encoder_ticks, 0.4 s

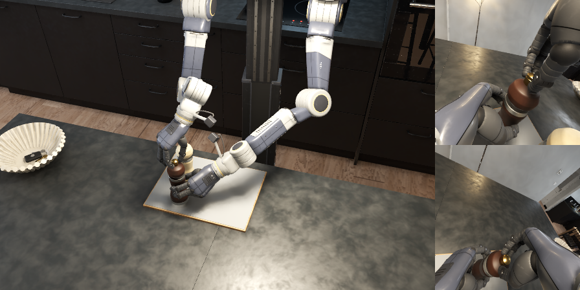R joints 8 26 -25 95 -20 -99 52, 525 -210 1096, -1 0 -100, 73 -68 -1, 21, tips 15 27 124, 24 62 125, 7 64 126, -10 43 56, -22 42 51. L joints -7 37 -53 44 92 -20 -1, 526 -206 993, -21 -80 -56, -97 25 0, 40, tips 16 -20 124, 24 -75 125, 6 -75 125, -10 -43 56, -22 -42 51. Torso joints 799. Base. Camera 1462 131 2014, -74 -16 -66, -18 98 -3
2143,2349,1762,3132,1816,920,2645,21,15,27,124,24,62,125,7,64,126,-10,43,56,-22,42,51,1964,2474,1449,2554,3090,1825,2040,40,16,-20,124,24,-75,125,6,-75,125,-10,-43,56,-22,-42,51,799,0,0,2048

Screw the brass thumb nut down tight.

2311,2299,1781,3194,2169,1093,2036,25,15,27,125,24,66,125,7,67,126,-10,41,61,-21,40,55,1962,2476,1452,2549,3094,1824,2038,25,18,-53,113,22,-59,122,6,-58,119,-10,-42,56,-21,-41,51,799,0,0,2048
